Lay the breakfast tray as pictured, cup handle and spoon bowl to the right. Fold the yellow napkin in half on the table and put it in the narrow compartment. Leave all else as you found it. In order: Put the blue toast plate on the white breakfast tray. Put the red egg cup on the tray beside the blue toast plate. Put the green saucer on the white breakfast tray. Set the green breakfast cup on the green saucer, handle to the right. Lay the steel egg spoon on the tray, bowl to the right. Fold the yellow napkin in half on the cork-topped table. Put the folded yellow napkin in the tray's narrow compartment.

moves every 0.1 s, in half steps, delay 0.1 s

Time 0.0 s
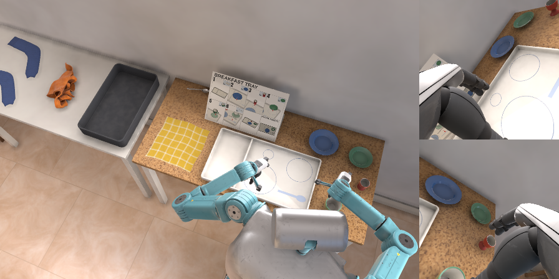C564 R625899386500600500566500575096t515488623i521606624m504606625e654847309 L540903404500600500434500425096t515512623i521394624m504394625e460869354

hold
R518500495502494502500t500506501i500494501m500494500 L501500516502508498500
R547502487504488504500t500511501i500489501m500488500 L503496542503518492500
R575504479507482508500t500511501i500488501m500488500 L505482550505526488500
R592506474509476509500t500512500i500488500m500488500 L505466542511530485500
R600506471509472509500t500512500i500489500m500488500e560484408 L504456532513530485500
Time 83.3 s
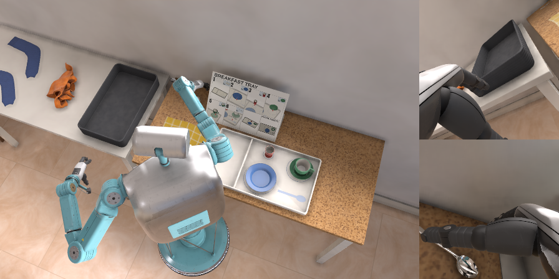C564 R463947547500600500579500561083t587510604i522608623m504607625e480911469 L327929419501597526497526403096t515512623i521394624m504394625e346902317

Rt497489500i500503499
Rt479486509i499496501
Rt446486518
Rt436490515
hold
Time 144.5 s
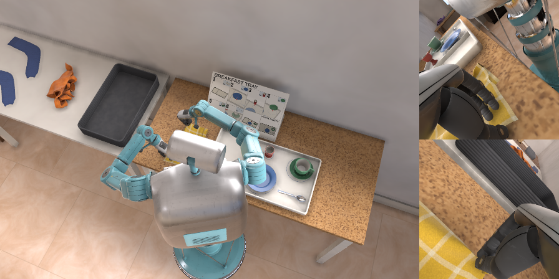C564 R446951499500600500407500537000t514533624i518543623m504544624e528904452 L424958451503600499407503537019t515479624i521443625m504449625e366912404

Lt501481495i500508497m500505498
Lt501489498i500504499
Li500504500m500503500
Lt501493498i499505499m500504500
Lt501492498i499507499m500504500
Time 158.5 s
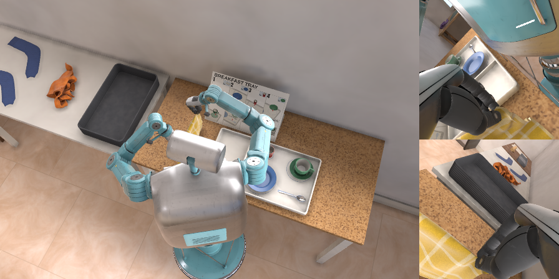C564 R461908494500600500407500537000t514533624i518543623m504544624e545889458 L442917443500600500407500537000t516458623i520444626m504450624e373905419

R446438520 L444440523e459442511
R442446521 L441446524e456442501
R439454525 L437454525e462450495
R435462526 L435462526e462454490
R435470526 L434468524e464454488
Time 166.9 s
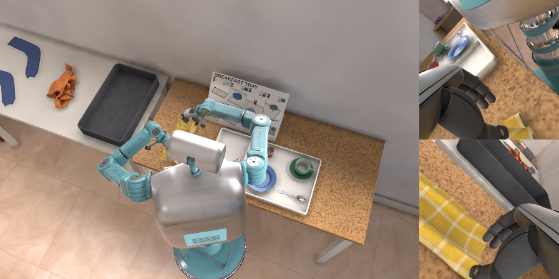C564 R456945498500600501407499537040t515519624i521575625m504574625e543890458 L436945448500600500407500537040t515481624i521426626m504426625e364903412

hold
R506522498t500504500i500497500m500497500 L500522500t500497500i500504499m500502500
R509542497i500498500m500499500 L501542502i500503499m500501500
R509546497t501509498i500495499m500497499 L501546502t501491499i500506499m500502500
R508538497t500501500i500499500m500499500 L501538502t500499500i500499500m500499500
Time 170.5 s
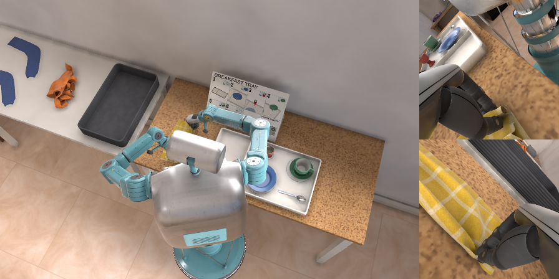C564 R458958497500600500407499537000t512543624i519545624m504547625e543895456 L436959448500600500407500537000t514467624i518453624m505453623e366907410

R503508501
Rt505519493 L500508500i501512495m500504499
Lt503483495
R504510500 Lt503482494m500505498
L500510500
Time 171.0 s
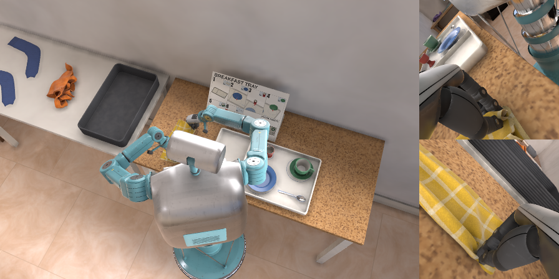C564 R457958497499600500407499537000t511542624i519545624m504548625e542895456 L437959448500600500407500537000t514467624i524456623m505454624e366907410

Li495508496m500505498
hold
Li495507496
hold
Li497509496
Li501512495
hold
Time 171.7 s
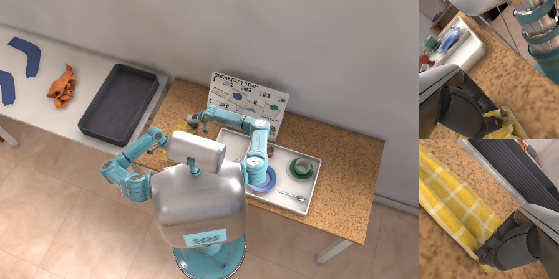C564 R457958496499600500407499537000t511542624i519545624m504548625e543895456 L437959448500600500407500537000t512466624i519454624m504455624e366907410

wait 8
L498508501
R504508500
hold
R504506500 L498506501
R504504500 L498504501
R503500501 L498500501
R503490501 L498490501
R503478501t506520492 L500478500t505481494
R501468502 L500466500
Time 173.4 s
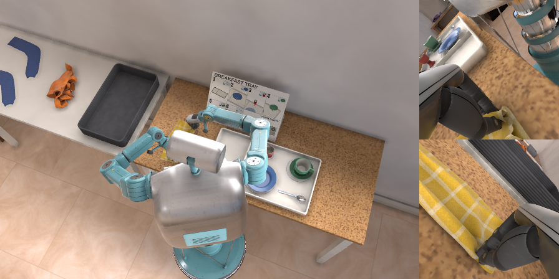C564 R458957497500600500407500537000t511541624i519545623m504548625e543895456 L436958448500600500407500537000t512467624i518454624m504455624e366907411

R500464500 L500464500
R500476500 L500478500
R500492500 L500492500
Rt504505499i502502501m500501500
Ri502503501
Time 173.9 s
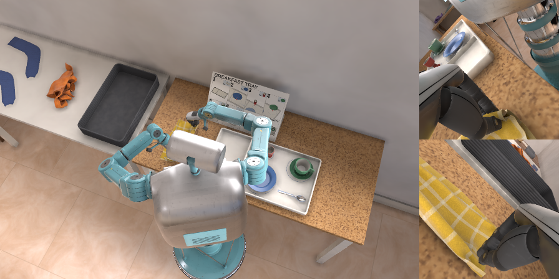C564 R458951497500600500407500537000t511541624i519545623m504548625e544892457 L437951448500600500407500537000t512466624i518454624m504454624e365905412

hold
Rt503506498i500499499m500499499
Rt503504499i500499500m500499499
Rt502502499i500500499m500500499
hold
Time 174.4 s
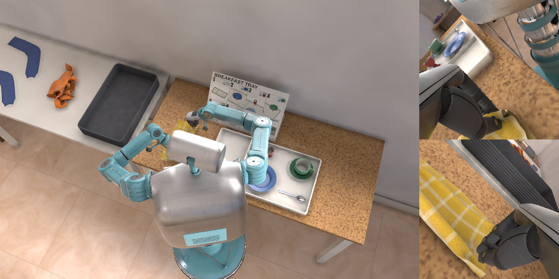C564 R458951497500600500407500537000t513543624i521550625m504550625e544892457 L437951448500600500407500537000t512466624i518454624m504454624e365905412

Rt502501500i500500499
Rt502501499
hold
Rt502502499
Rt502503499m501499500
Rt502504499i501502500
hold
Ri501503501
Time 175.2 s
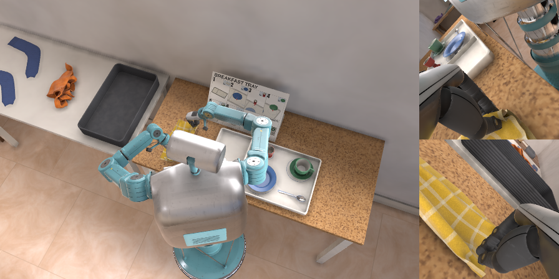C564 R458951497500600500407500537000t513541624i522548625m505550625e544892457 L437951448500600500407500537000t512466624i518454624m504454624e365905412

hold
Rt501503499
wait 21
Ri501503500
hold
hold
Rt501502499
hold
hold
Rt501503499
Rt501499499i501507501m500503500
Rt500486501i502518503m500510501
Rt500476501i502529502m500522502
Rt501476500i501528500m500523500
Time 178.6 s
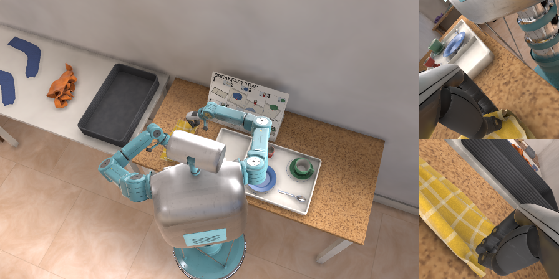C564 R458951497500600500407500537000t513538623i523551626m505553625e544892457 L437951448500600500407500537000t512466624i518454624m504454624e365905412

Ri499518498m500517499
Rt501494500i498508498
hold
Ri499500499
Rt501501500
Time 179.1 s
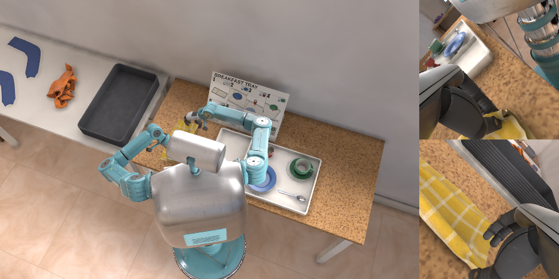C564 R458951497500600500407500537048t514515624i522579625m504577625e544892457 L437951448500600500407500537000t512466624i518454624m504454624e365905412

Ri500499500
Rt501501500
Rt501501500i499499500
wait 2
R502504499501500502500
R506510498502500506500
R508516497503500508500
R508518497503500508500
R505520496502500506500
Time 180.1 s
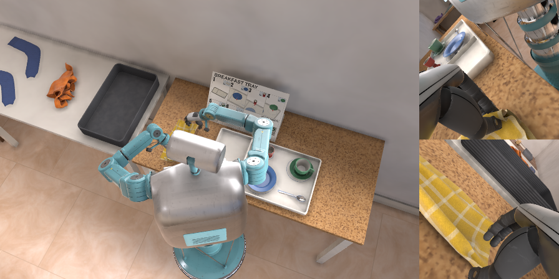C564 R459953496497600501407496537047t515516624i521577625m504577625e546894456 L437951448500600500407500537000t512466624i518454624m504454624e365905412

R502522499
R502522499
R500520500
R500512500
hold
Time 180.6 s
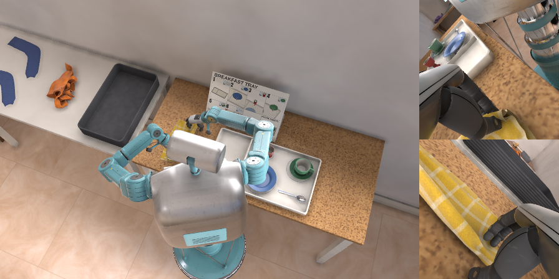C564 R459958496494600502407494537047t515515624i521577625m504577625e547897454 L437951448500600500407500537000t512466624i518454624m504454624e365905412

Rt500501500
hold
Rt499500500i500501500m500502500
Rt500497500i500503500m500504500
R500506500
R500506500t500497501
Rt500497501
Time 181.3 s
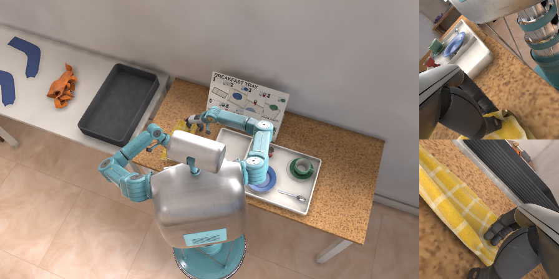C564 R459958496494600502407494537050t515515624i521580625m504580625e547897454 L437951448500600500407500537000t512466624i518454624m504454624e365905412

R500506500t500497501
R498506501t499496500
R496508501
R496508501
R496508501
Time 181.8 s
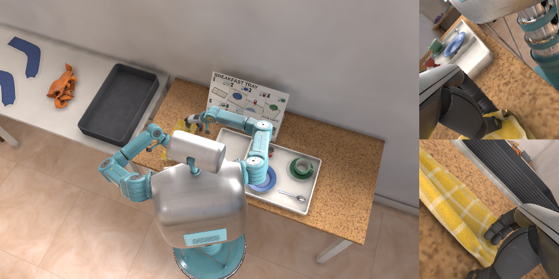C564 R458958496494600502407494537055t515511625i521580625m504581625e546897454 L437951448500600500407500537000t512466624i518454624m504454624e365905412

R496508501
R496508501t500501500
R496508501t500503500
R496508501t500505500
Rt500506500
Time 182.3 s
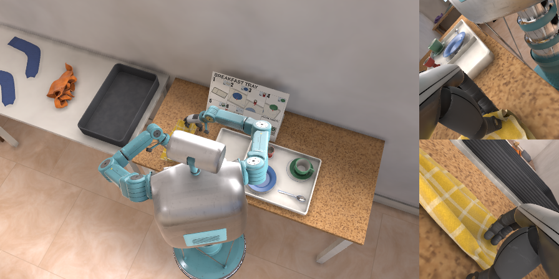C564 R457958497495600502407495537058t515507624i521580625m504581625e544897455 L437951448500600500407500537000t512466624i518454624m504454624e365905412

Rt500508500
Rt500509500
Rt500506500i500499500m500499500
R500506500t500509500i500493500m500493500
R502504499500500500500t500514500i500488500m500488500
Rt500513500i500488500m500488500
R499504498t500513500i500489500m500489500
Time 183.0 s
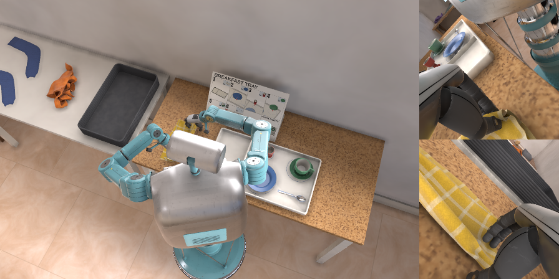C564 R458958497496600502407496538045t515512625i521572625m504572625e544896455 L437951448500600500407500537000t512466624i518454624m504454624e365905412

Rt500512500i500495500m500495500
Rt500512500i500496500m500496500
R498506501t501513500
Rt501505499i500497500
Rt501512498i500493499m500495499
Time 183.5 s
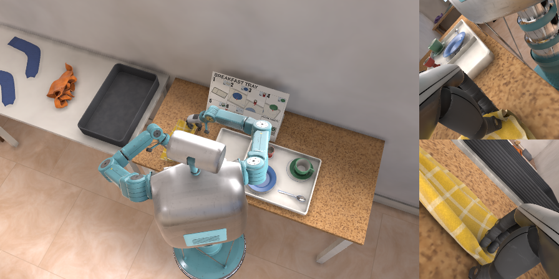C564 R458958497496600502407496537031t515518626i521563626m504564625e544896455 L437951448500600500407500537000t512466624i518454624m504454624e365905412

Rt501519496i500489497m500493498
Rt502524495i500487496m500492498
R497506499
Rt500506499i500497500
R500500500500500500500t499496501i500502501m500500501
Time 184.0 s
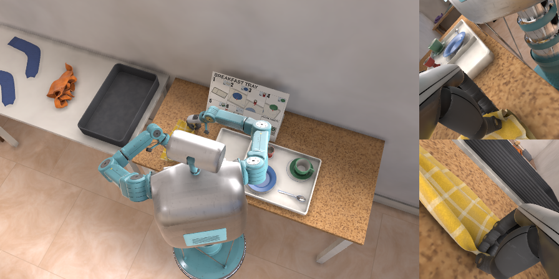C564 R458959497495600502407495537002t516536622i521551623m504555623e544897455 L437951448500600500407500537000t512466624i518454624m504454624e365905412

Rt499495502i500502502
hold
Rt499495501m500500501
Rt499497501i500499500m500499501
R502504499t500502500i500496499m500497500
Rt501509498i499492498m500495499
R502506499t501515495i499490496m500494497
Ri499491496m500495498
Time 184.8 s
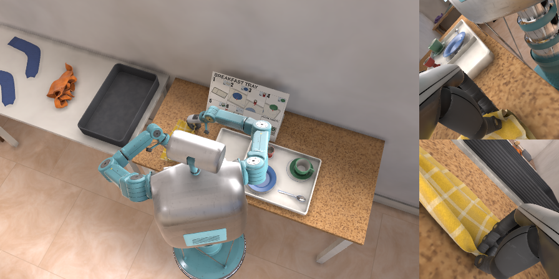C564 R458959497495600502407495537001t516535623i521549624m504552624e544897455 L437951448500600500407500537000t512466624i518454624m504454624e365905412

Rt501515495i499491496m500496499
hold
Ri499490496m500496499
Rt501515495i500489496
hold
R500508500t501516495m500496499
hold
Rt501517494
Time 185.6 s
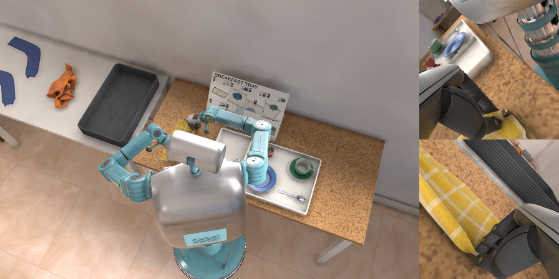C564 R458959497495600502407495537000t516535624i522548625m504548624e544897455 L437951448500600500407500537000t512466624i518454624m504454624e365905412

R500508500i497489495m501496498
R500506500
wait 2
R501504502
R501502502
R501496502
R502488499t502517494
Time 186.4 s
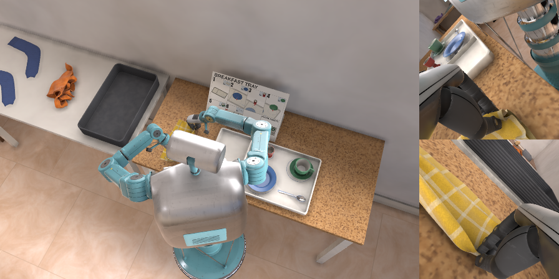C564 R458958497495600502407495537000t515535624i520549625m505548624e544897455 L437951448500600500407500537000t512466624i518454624m504454624e365905412

R500482500499500498500
R500478500
R498474501499498496500
R498472501497498492500
R498478501
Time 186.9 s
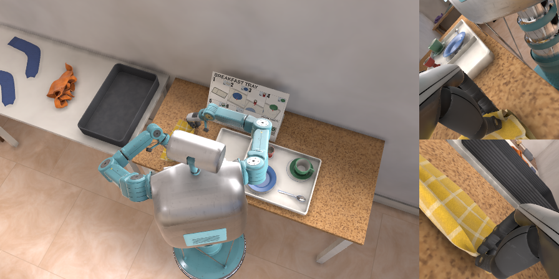C564 R458952497499600501407499537000t515535624i520549625m505548624e544893457 L437951448500600500407500537000t512466624i518454624m504454624e365905412

hold
hold
hold
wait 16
R496468501e500478511 L498468501
R491436503 L496436501
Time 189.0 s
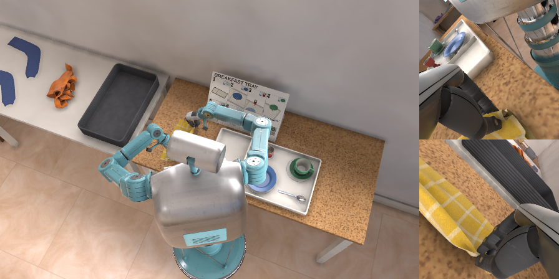C564 R458951497500600500407500537000t515535624i520549625m505548624e544893457 L437951448500600500407500537000t512466624i518454624m504454624e365905412

R492418503 L498418501
R502416499 L506416498497498499500
R523420492 L526422490495498493500
R544434482 L546434481494500483500
R563452475 L564452472492500477500
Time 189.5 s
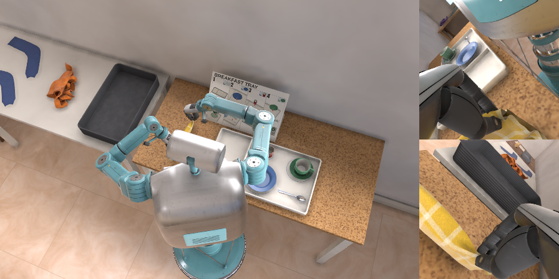C564 R458931496500600500407499537000t515535624i520549625m505548624e547883460 L438931448502600499407502536000t512466624i518454624m504454624e363899416

R574470469 L574470469489500476500
R579478466e579480471 L579478466489500476500
R581482466 L579482466491500476500
R581490466 L577492467492500477500
R579504466 L576504470493500481500
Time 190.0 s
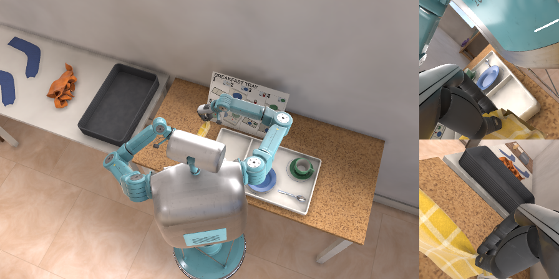C564 R478922488499600501407499537000t515535624i520549625m505548624e568878453 L459922439523597491410525535000t512467624i518454624m504455624e371904418

R572524471 L571522472496500489500
R565540474 L563540475
R559550476 L559550476
R556554479 L556552477
R554554480 L554552478
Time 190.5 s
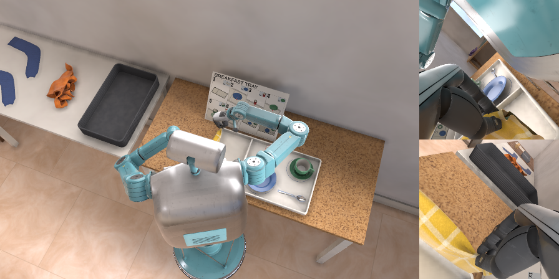C564 R497929480499600500407499537000t515535624i520549625m505548624e584878440 L478929431531594487412534534000t512467624i518454624m504455624e382913418

R554552478 L554552478
R554552478499500498500 L554552478
R554552478 L552552479
R553552481 L552552479
R550550479 L550548479
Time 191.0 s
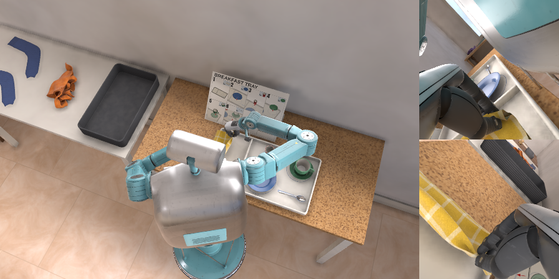C564 R513944474500600500407500537000t515535624i520549625m505548624e594878427 L494945425531594487412534534000t512467624i518454624m504455624e396921414

R544542482 L542540482
R536534487 L534534488
R530528489 L528528490
R526526490 L524524491
R515516494 L515514494
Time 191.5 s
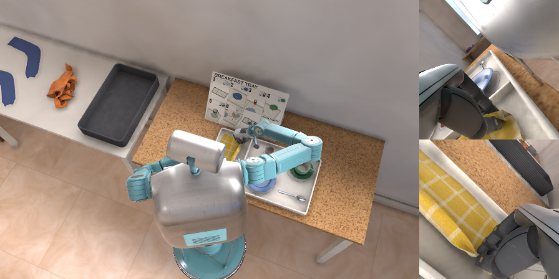C564 R523954470500600500407500537000t515535624i520549625m505548624e597877422 L503954421532594487412534534000t512467624i518454624m504455624e403924412

L506506498
hold
hold
R498498501i500488495 L498502501
R496496501t501510497i501496498m500503500 L496500501t505488497i502505498m500497500
